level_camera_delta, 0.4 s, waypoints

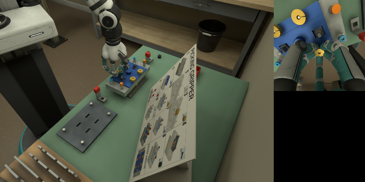R -99 554 641, 0 100 0, -93 0 38, 18, tips 0 -17 146, 16 -6 146, 10 14 146, -10 14 146, -16 -6 146. Base. Camera 636, -1 73 68, 100 2 0

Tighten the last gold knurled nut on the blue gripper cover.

R500499500500573500485t500515492i479507486m488482487r513482486l521508486 B500500500
